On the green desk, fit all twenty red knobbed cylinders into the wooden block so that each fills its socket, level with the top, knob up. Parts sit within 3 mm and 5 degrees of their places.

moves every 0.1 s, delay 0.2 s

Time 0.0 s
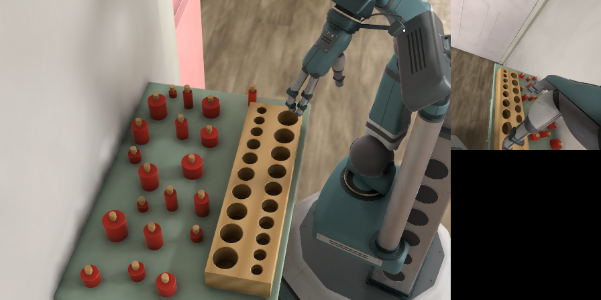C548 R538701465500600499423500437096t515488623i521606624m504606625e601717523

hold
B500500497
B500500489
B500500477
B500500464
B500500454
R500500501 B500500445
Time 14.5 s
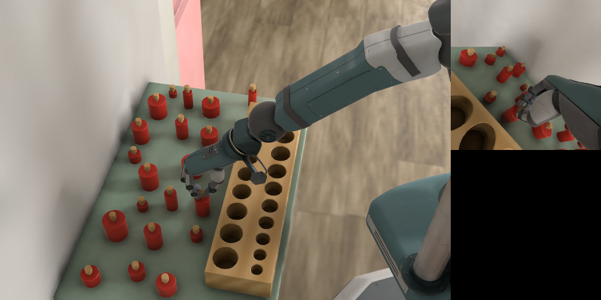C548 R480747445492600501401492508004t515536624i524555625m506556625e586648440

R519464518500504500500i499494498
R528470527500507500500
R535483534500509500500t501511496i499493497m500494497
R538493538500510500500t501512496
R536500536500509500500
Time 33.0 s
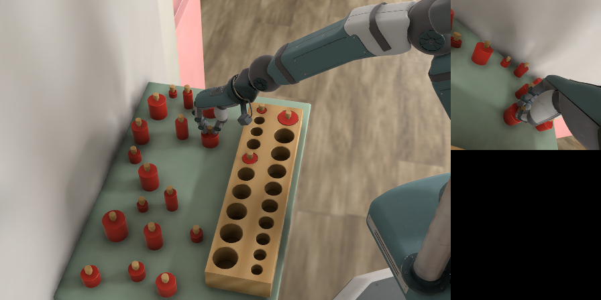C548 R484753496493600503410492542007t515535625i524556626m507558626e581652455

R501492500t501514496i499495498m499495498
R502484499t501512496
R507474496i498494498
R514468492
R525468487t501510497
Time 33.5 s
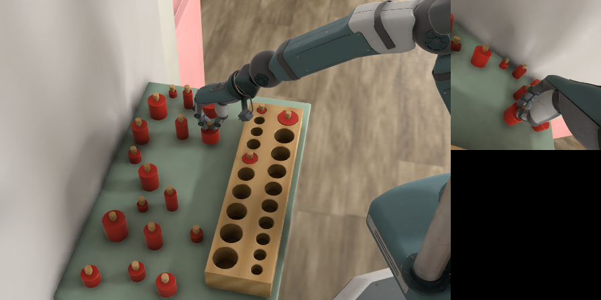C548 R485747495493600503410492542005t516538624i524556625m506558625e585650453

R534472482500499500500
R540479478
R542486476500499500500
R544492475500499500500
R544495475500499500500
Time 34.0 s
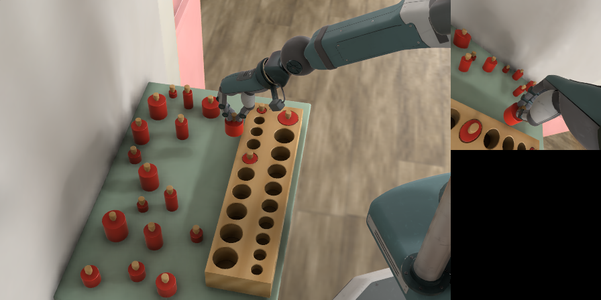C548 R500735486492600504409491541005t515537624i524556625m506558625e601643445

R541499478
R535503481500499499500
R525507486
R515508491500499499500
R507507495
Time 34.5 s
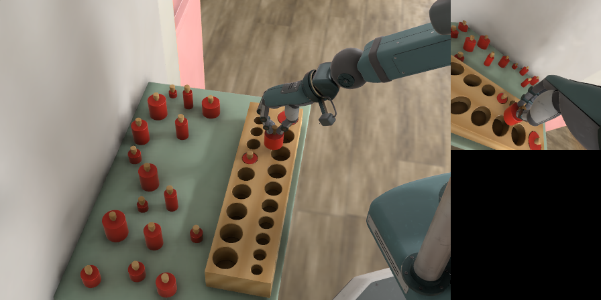C548 R522734474491600504408491539005t515537624i524556625m506558625e625641434

R502504498
R500502500t500510497
hold
hold
hold
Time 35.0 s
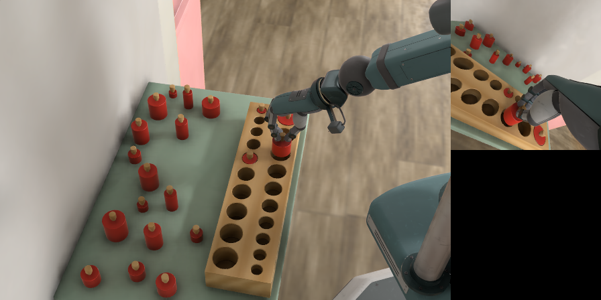C548 R524736473492600504408491538005t515537624i524556625m506558625e626641434

R500503499500499500500
R500507499501498500500
R500511500
R500513500
R500516500
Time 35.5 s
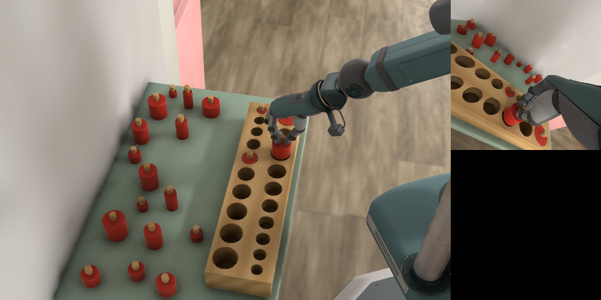C548 R524739473492600505407491537005t515537624i524556625m506558625e624641435

R500516500
R500513500
R500509500t500508497i499496498m500496498
R500506500t500503499i500498499m500499499
R500503500t500499500i500501500m500501500
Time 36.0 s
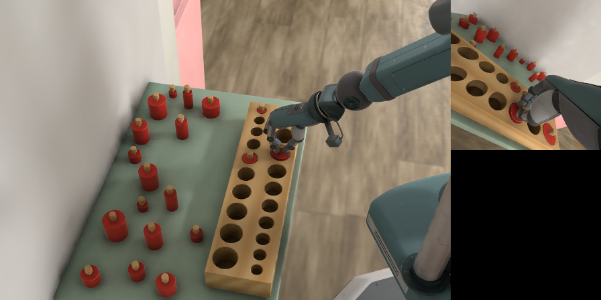C548 R524746473492600504407491537005t515537624i524556625m506558625e619641437

Rt500497500i500503500m500503500
Rt500495500i500505500m500505500
Rt500492500i500508500m500507500
Rt500494500i500508500m500507500
Rt500497500i500504500m500502500
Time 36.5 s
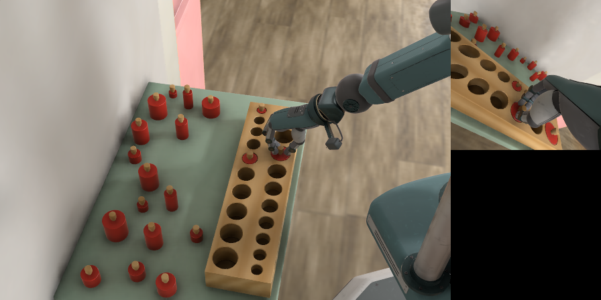C548 R524747473492600504407491537015t515532624i524561625m506563625e619641437

R500499501
R499492502
R497484504500500500500
R490478512500502500500
R482478521500503500500
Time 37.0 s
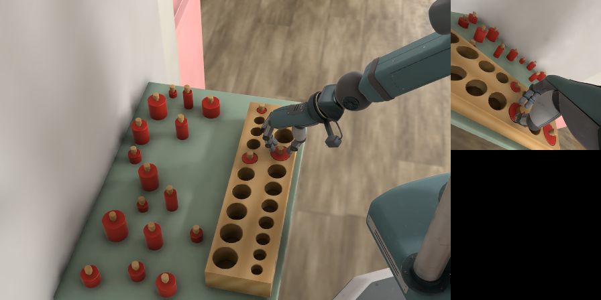C548 R523744473492600505408491537021t515529624i524565625m506565625e620641437

R475485529500505500500
R471492536500506500500
R468499539500505500500
R468504539500505500500
R469507539500505500500
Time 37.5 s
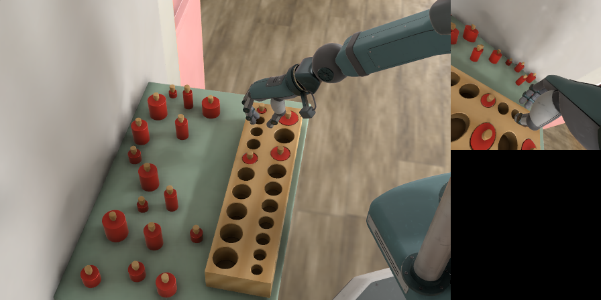C548 R510737489493600505411492545021t515529624i524565625m506565625e608642443

R469509539500505500500
R469510539500504501500
R470510538500504501500
R472510535500503501500
R476511530500503501500
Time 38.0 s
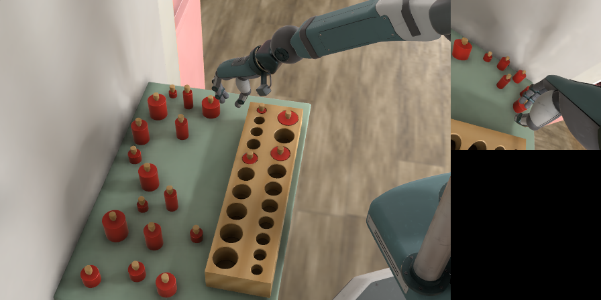C548 R493742509494600504415493552021t515529624i524565625m506565625e589649455

R483509522
R489507515
R494505508
R498503504
R500501501500500500500
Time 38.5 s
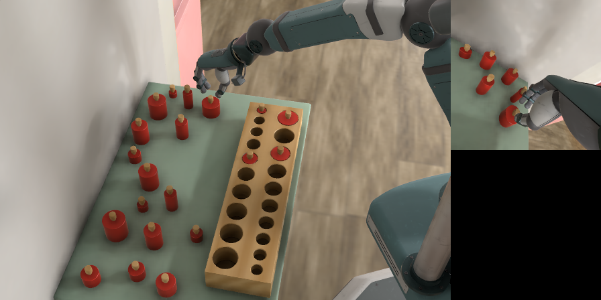C548 R485746520494600504416492554021t515529624i524565625m506565625e580655462

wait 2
R500500500
R500501500t500505500i500496500m501496500
R500508501
R501515500
R501515500t500504500i500496500m500496500
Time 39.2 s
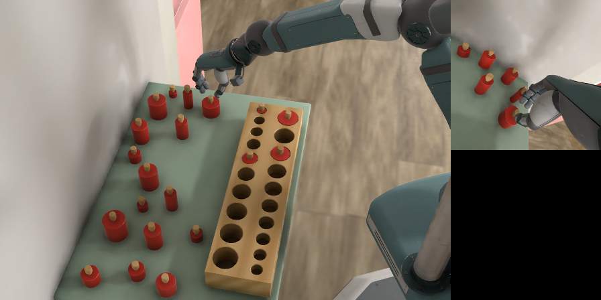C548 R484747520494600504416492554018t515531624i524564625m506563625e579656463

R500510500t500504500i500496500m500496500
R500505500i500496500
Rt500504500i500496500
Rt500499500i500496500m500501500
Rt500504499i499499500m500498500
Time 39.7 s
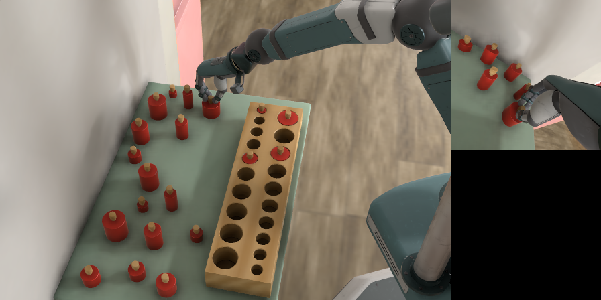C548 R484752520494600504416492554008t515536624i524558625m507559625e578657464

Rt501509497i499497498m499496498
R501500500t501513496i499496498m499494498
R501494500i499495498
R501484499t501508498i499496499m500496499
R504473497
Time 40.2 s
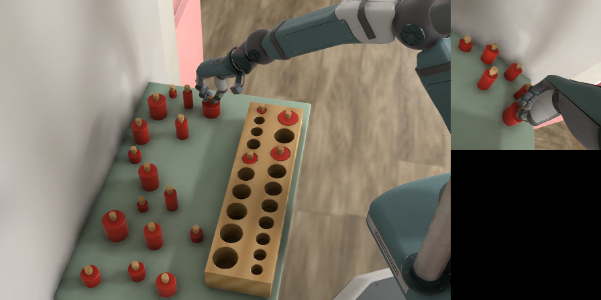C548 R485752520494600504416493554005t515538624i524558625m506558625e578657464

R509465493
R518463486t501508497m500495498
R526465479t501510496i499495498
R533474474500499500500t501511496m500494497
R537484471500499500500i499494498
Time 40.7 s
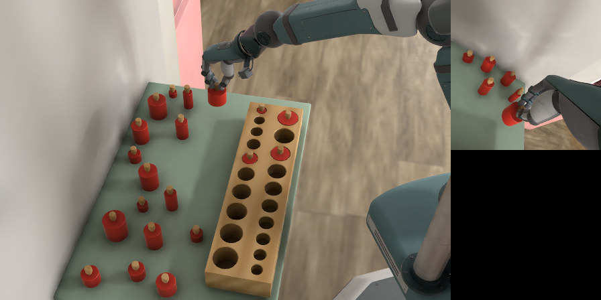C548 R492735515493600504416492554005t515537624i524558625m506558625e589649456

R539491469500499500500
R540496468500498500500
R540501468
R540503468500498499500
R536506470
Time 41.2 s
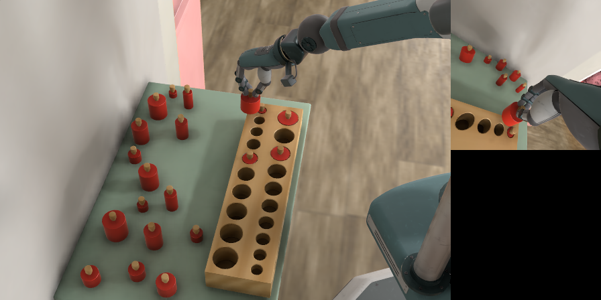C548 R512730498492600505415491552005t515537624i524557625m507558625e610642442

R530508475499499500500
R521510482499499500500
R513510489500499499500t500509497i499496498m499495498
R506508495t500507498i499497499m499496499
R502504498m499496498
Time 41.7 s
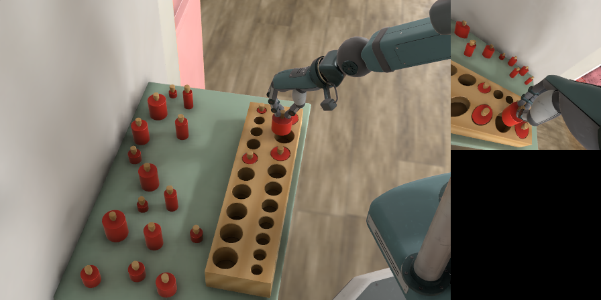C548 R526734487492600505414491550005t515537624i524557625m507558625e623641435

Rm500496498
hold
hold
R500503500502498500500
R500506499503496499500
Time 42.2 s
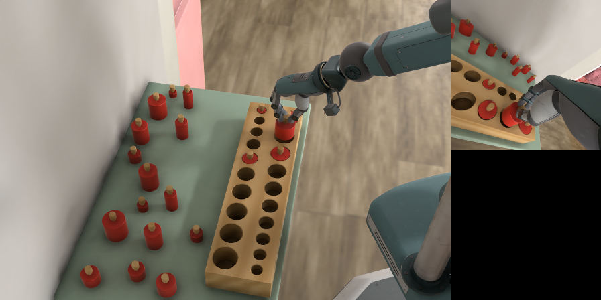C548 R527736486493600504414491550006t515537624i524557625m506558625e623641435

R500508499502497499500
R500509500
R500512500
R500514500
R500514500
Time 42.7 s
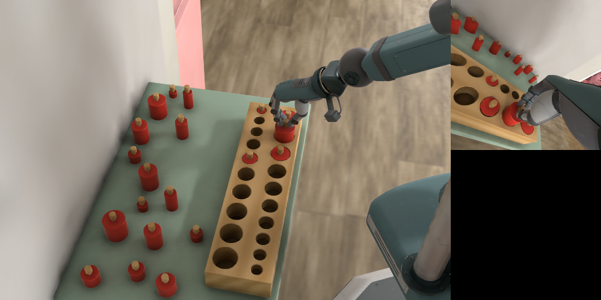C548 R527739486493600507412491546006t515537624i524557625m506558625e622641436

R501512500
R501510500
R500507500t500506498i500497499m500497499
R500504500t500502500i500499500m500499500
R500502500t500499500i500501500m500501500
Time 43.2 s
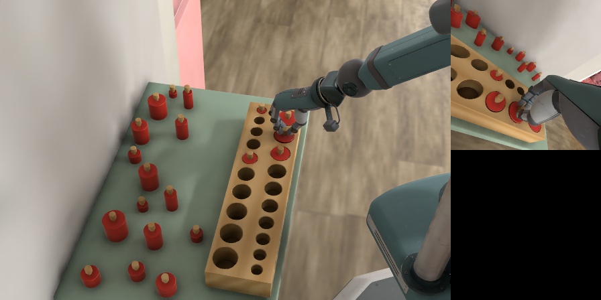C548 R527746486493600507412491546006t515537624i524557625m506558625e617641438

Rt500497500i500504500m500503500
Rt500495500i500505500m500505500
Rt500492500i500507500m500507500
Rt500494500i500505500m500506500
Ri500502500m500502500
